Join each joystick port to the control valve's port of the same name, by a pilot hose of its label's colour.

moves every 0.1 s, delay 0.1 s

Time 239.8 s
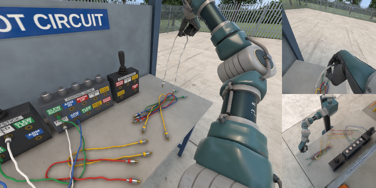C536 R555525419475589537582500557000t517542607i519551608m507545563r490543556l478542551e572530323 E458536

hold
hold
hold
hold
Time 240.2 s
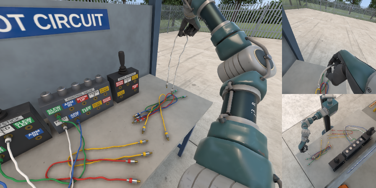C536 R555525419475589537582500557000t517542607i519551608m507545563r490543556l478542551e572530323 E458536

hold
hold
hold
hold
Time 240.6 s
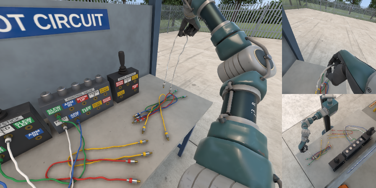C536 R555525419475589537582500557000t517542607i519551608m507545563r490543556l478542551e572530323 E458536

hold
hold
hold
hold
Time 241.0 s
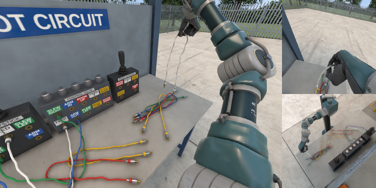C536 R555525419475589537582500557000t517542607i519551608m507545563r490543556l478542551e572530323 E458536

hold
hold
hold
hold
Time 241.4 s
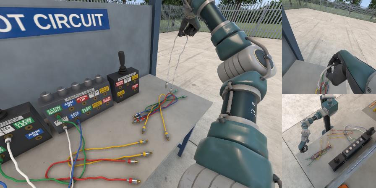C536 R555525419475589537582500557000t517542607i519551608m507545563r490543556l478542551e572530323 E458536

hold
hold
hold
hold
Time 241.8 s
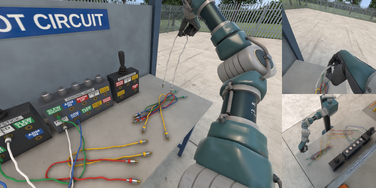C536 R555525419475589537582500557000t517542607i519551608m507545563r490543556l478542551e572530323 E458536

hold
hold
hold
hold
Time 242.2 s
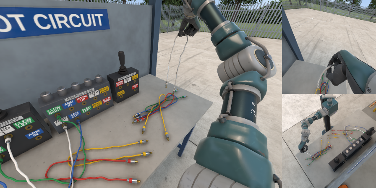C536 R555525419475589537582500557000t517542607i519551608m507545563r490543556l478542551e572530323 E458536

hold
hold
hold
hold
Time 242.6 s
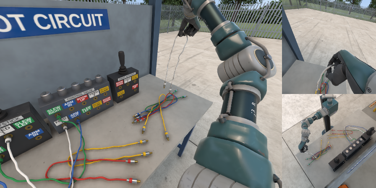C536 R555525419475589537582500557000t517542607i519551608m507545563r490543556l478542551e572530323 E458536

hold
hold
hold
hold
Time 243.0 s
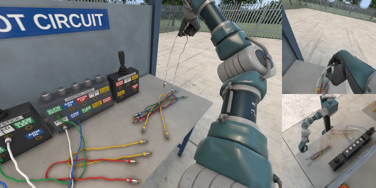C536 R555525419475589537582500557000t517542607i519551608m507545563r490543556l478542551e572530323 E458536

hold
hold
hold
hold
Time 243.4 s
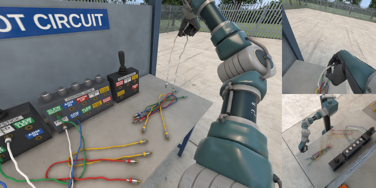C536 R555525419475589537582500557000t517542607i519551608m507545563r490543556l478542551e572530323 E458536

hold
hold
hold
hold
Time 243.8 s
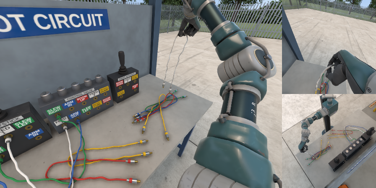C536 R555525419475589537582500557000t517542607i519551608m507545563r490543556l478542551e572530323 E458536

hold
hold
hold
hold
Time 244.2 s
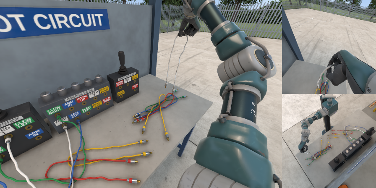C536 R555525419475589537582500557000t517542607i519551608m507545563r490543556l478542551e572530323 E458536

hold
hold
hold
hold
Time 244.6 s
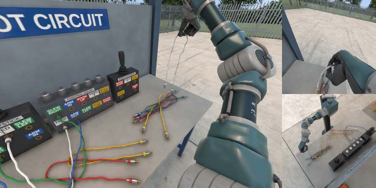C536 R555525419475589537582500557000t517542607i519551608m507545563r490543556l478542551e572530323 E458536

hold
R499498496
R499497493501499501500
R499497489502498501500
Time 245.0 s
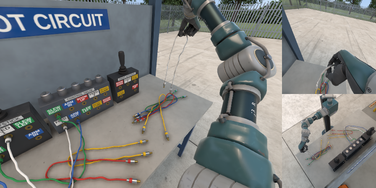C536 R554525419475589537582500557000t517542607i519551608m507545563r490543556l478542551e572530323 E458536

R499497486502497501500
R497496482502496502500
R496495478503496503500
R495495473503495503500
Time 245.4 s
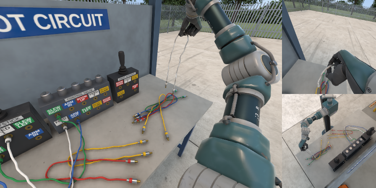C536 R554523414471588538580500560000t517542607i519551608m507545563r490543556l478542551e576534321 E458536

R495495470504495503500
R494496466504495504500
R494497462504495504500
R494498458505497504500
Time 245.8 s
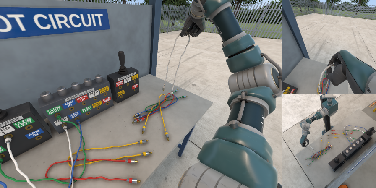C536 R551522402465584541576500565000t517542607i519551608m507545563r490543556l478542551e583541318 E458536

R494499456505498505500
R494500456504499505500
R494502459504500505500
R495503464504500504500
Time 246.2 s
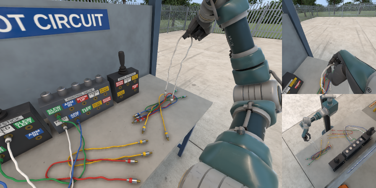C536 R548521385458578546574500568000t517542607i519551608m507545563r490543556l478542551e588551316 E458536

R496503468503500503500
R497503472502500503500
R497503475502499503500
R497503480502499502500e508507492
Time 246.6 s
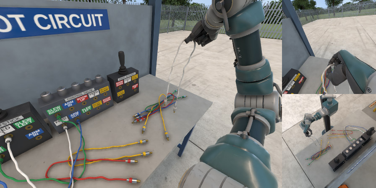C536 R547523372454573551574500567000t517542607i519551608m507545563r490543556l478542551e590558314 E458536

R498502484501500501500
R498501489500500501500
R499501492
R499504496e508502492
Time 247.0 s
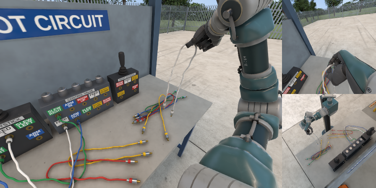C536 R546525366452571552574500567000t517542607i519551608m507545563r490543556l478542551e592560311 E458536

R501508498e508505490
R502514498
R503519499500500499500
R504527501498500498500
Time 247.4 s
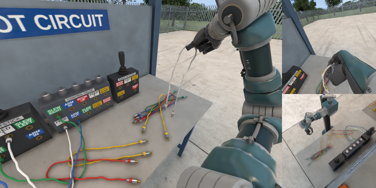C536 R546528365452571552574500568000t517542607i519551608m507545563r490543556l478542551e595562308 E458536

R507533503497500497500
R513536507497500497500
R519537512496500497500e511521476
R524535517495500496500e508518480
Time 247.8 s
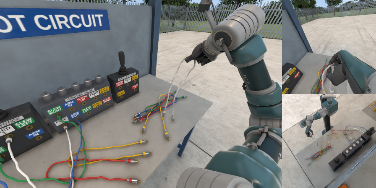C536 R550541367455574549574500568000t517542607i519551608m507545563r490543556l478542551e600568300 E458536

R526533521494500495500e506512484
R527530524494500494500e506506486
R529528525494500494500e505503489
R529528525494500494500e502501495
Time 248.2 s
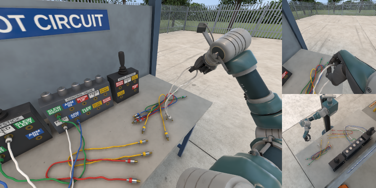C536 R561556376460581543574500568000t517542607i519551608m507545563r490543556l478542551e602574293 E458536

R529528525494500494500
R528529525495500494500
R528530524495500494500
R527531523495501495500e499498503
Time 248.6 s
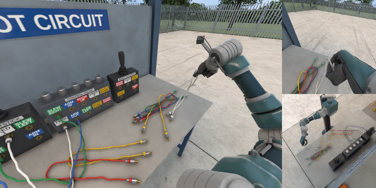C536 R574568387467588535573500568000t517542607i519551608m507545563r490543556l478542551e603573291 E458536

R526532522494501495500
R525532522494500494500
R524533522495500494500
R524534521495500494500
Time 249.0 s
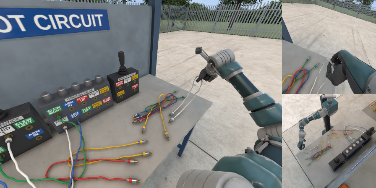C536 R586582396474593527574501568000t517542607i519551608m507545563r490543556l478542551e603571292 E458536

R524535521495500495500e494495513
R524536521496500496500e493496514
R523536521497501496500e492494515
R522536520497501496500e490491518
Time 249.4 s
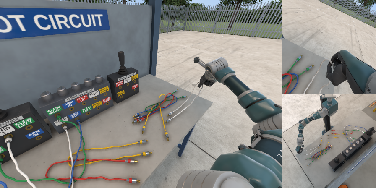C536 R596598405480596519573501568000t517542607i519551608m507545563r490543556l478542551e601568297 E458536

R521536520498500497500e488490522
R521537519498500497500e485490525
R520538518498500498500
R518533517499500498500
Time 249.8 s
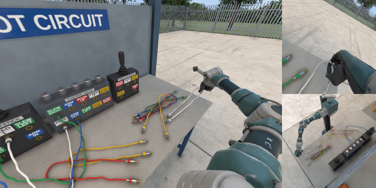C536 R606614413485598515573501568000t517542607i519551608m507545563r490543556l478542551e596565305 E458536

R517528514
R513522511500501499500
R510517508500501499500e470496528
R506512505
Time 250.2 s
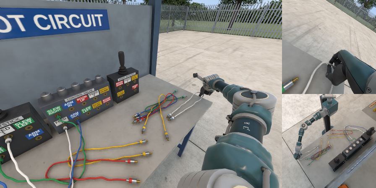C536 R614627420487598513573501568000t517542607i520551608m507545563r490543556l478542551e587560316 E458536

R503507501
R500502498
hold
hold
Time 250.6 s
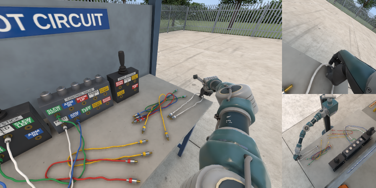C536 R617631423488598513574500568000t517542607i520551608m507545563r490543556l478542551e580560322 E458536

hold
hold
R497499495t504519486i504482486
R496500494t502509496i501491495m500499502r500499502l501499501
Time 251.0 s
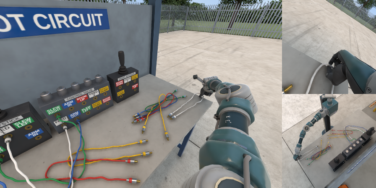C536 R617631423488598513574500568000t517542607i519551608m507545563r490543556l478542551e580560322 E458536

R495500493t498488506i497514506m499498507r500498507l501498505
R495499492t497471509i496531508m499500508r500498506
R496498492t498469508i495533507m499501507
R496499493t499473504i497524503m500500506r500500502l500500502
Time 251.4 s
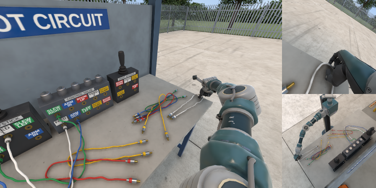C536 R616631422488598513574500568012t515530613i517569615m506544570r490541562l479540556e582559321 E458536

R496501494t499478501r500500502
R496501494t498482500i499502500r500500502l500500502
R496500494t498485501r500500502
R496497494t498489501r500500502
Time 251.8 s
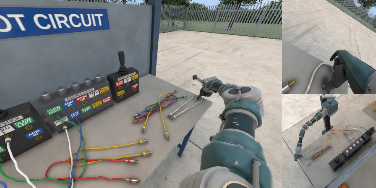C536 R615631421488598513574500567042t515507614i515585616m506544574r490541564l478540558e584559320 E458536

R495492494t499494501r500500502l500500501
R495486494t499499500
R493477493t501507500l500499501
R493472491t501509500e512501488
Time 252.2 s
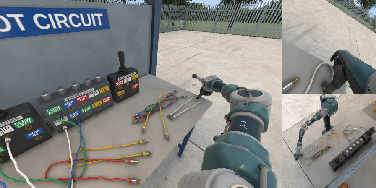C536 R613627420488598513574500567049t513500615i515585616m506544574r490541566l478540559e587560316 E458536

R495480493e507499493
R498492496t501504500e501498500
Rl501500500e498499503
R499499498
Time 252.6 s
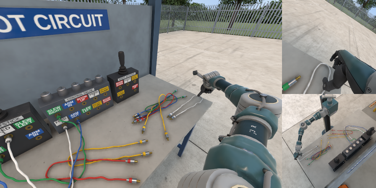C536 R612621419488598513574500567040t515509615i515585616m506544574r490541566l478539559e591561312 E458536

hold
R498498497t500503497i500497496
R495497494t501509491i501491491
R491496490t502512492i502488492
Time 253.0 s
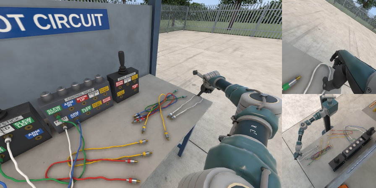C536 R612621418488598513574500567037t515511614i515583614m506544574r490541566l479539559e591561312 E458536

R483493485t502511494i502489495
R475491481500499501500t501509498i501491499
R466490476500498502500t501507499
R458491472500497503500t500503500i500499500
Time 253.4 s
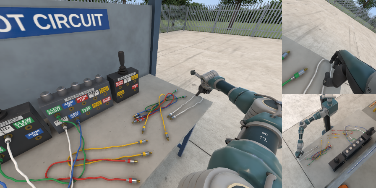C536 R604618412487598513573500568017t517524606i517569608m506544574r490541566l479539559e596562306 E458536

R451491470500496504500t500502498i501493497m500500498r500500499l500500499
R447493468499495506500t499497500i500498500m500500499r500499500l500500501
R445494468499494507500t500501500i500499500m500500501
R445496469499494507500t501510498i501491497m500500499r500500499l500500499
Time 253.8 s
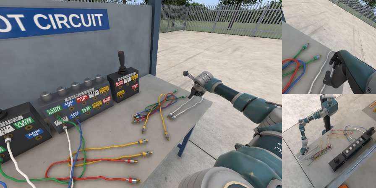C536 R583615400480597512569505572013t517526606i518565607m506543573r490540566l479539559e601564297 E458536

R444497470499495506500t501501501i500501501m500500501r500501500l501500500e503505493
R444499470499495506500t501503499i501497499m500500499l500500499
R443500470499495506500t500496501i499505502m500500501r500500501l500500501
R445502470498496505500
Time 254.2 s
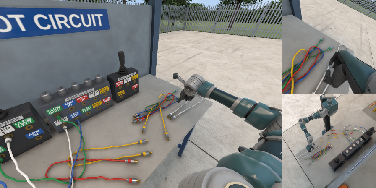C536 R560614388471595510563510577008t518530606i518563607m506543574r490541566l479539559e603566293 E458536

R449502473i499503501e496499509
R456503477t500499501e495501511
R468503483500499501500
R480502489
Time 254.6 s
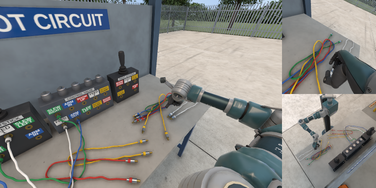C536 R540615378468594509561513578011t517528606i517566608m506543574r490540566l479539560e602565296 E458536

R491501494
hold
hold
hold
hold
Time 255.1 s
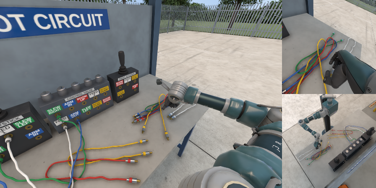C536 R536615376467594508560514579012t517528607i517566608m506543574r490540566l479539560e601564298 E458536

hold
R499499500
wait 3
E502501
E518505
E547513
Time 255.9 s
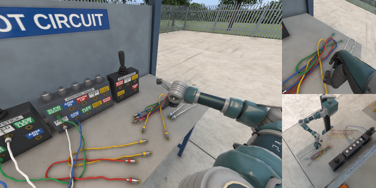C536 R536615376467594508560514579012t517528607i517566608m506543574r490540566l479539560e601564298 E458536

E582522
E610529
E622532
E616530
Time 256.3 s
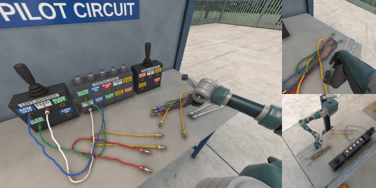C540 R575614362471594517579514560012t517528607i517566608m506543574r490540566l479539560e616562269 E474540

E592524
E557515
hold
hold
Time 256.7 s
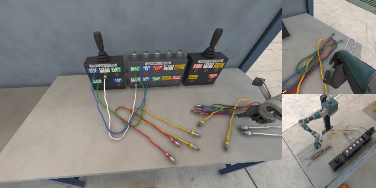C546 R623611320480594527597514522012t517528607i517566608m506543574r490540566l479539560e623560219 E498546

hold
hold
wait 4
R498500499
R497500499 B500499500
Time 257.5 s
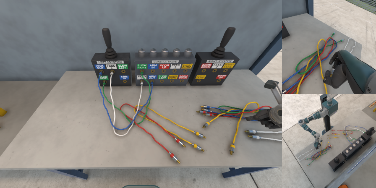C547 R626611316481594528597514518012t517528607i517566608m506543574r490540566l479539560e622560214 E500547

R496499499 B500498500
B500497500
R496499500 B500496500
R495500500 B500496500
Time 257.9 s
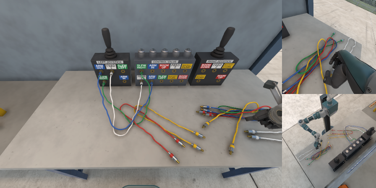C547 R625611315481594528597514518012t517528607i517566608m506543574r490540566l479539560e622560214 E500547

R494500499 B500495500
R494499499 B500495500
R493499499 B500494500
R493499500 B500494500
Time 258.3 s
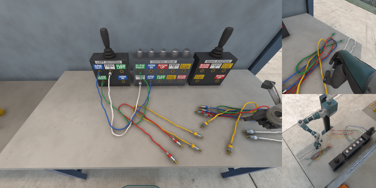C547 R623611315481594528597514518012t517528607i517566608m506543574r490540566l479539560e622560215 E500547

R493499499 B500493500
R492499499 B500493500
R491500499 B500492500
R491500500 B500492500
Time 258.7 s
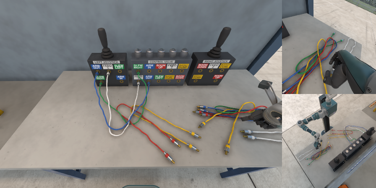C547 R620611315481594528597514518012t517528607i517566608m506543574r490540566l479539560e622559215 E500547

R490499499 B500491500
R489499499 B500491500
R489499499 B500490500
R489500499 B500490500
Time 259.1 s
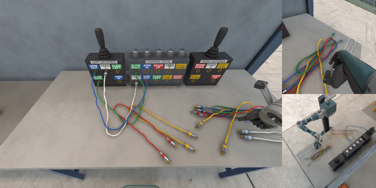C547 R616611315481594528597514518012t517528607i517566608m506543574r490540566l479539560e622559216 E500547

R488500499 B501489500
R488500499 B501488501
R488499500 B500488501
R487499500 B500488500
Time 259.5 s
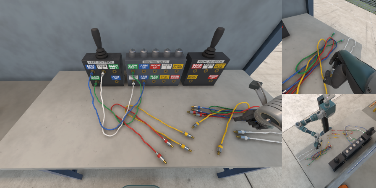C547 R612611315481594528597514518012t517528607i517566608m506543574r490540566l479539560e622558218 E500547

R486499499 B500487500
R486499499 B500487500
R486500499 B500486500
R486499499 B500486500
